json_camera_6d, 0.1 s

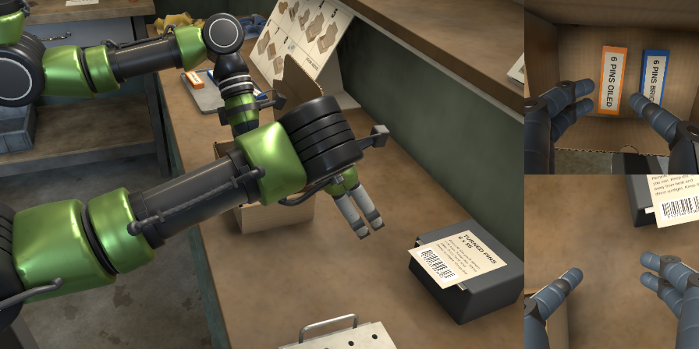R 141 49 656, 46 57 68, 29 63 -72, 60, tips 0 -39 145, 12 37 146, -12 38 146. L -21 -25 859, 13 75 65, 26 60 -75, 36, tips 0 27 145, 12 -26 147, -12 -26 147. Base. Camera 554, 0 -80 -60
{"right": {"position": [0.141, 0.049, 0.656], "rotation": [0.839, -0.529, -0.130, 0.285, 0.630, -0.723], "gripper": 0.060, "thumb": [0.000, -0.039, 0.145], "index": [0.012, 0.037, 0.146], "middle": [-0.012, 0.038, 0.146]}, "left": {"position": [-0.021, -0.025, 0.859], "rotation": [0.957, -0.266, 0.116, 0.259, 0.604, -0.754], "gripper": 0.036, "thumb": [0.000, 0.027, 0.145], "index": [0.012, -0.026, 0.147], "middle": [-0.012, -0.026, 0.147]}, "base": [0.000, 0.000, 0.000]}

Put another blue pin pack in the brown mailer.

{"right": {"position": [0.140, 0.049, 0.656], "rotation": [0.839, -0.529, -0.129, 0.285, 0.629, -0.723], "gripper": 0.060, "thumb": [0.000, -0.039, 0.145], "index": [0.012, 0.038, 0.146], "middle": [-0.012, 0.038, 0.146]}, "left": {"position": [-0.035, -0.079, 0.853], "rotation": [0.929, -0.319, 0.190, 0.351, 0.586, -0.731], "gripper": 0.036, "thumb": [0.000, 0.027, 0.145], "index": [0.012, -0.026, 0.147], "middle": [-0.012, -0.026, 0.147]}, "base": [0.000, 0.000, 0.000]}
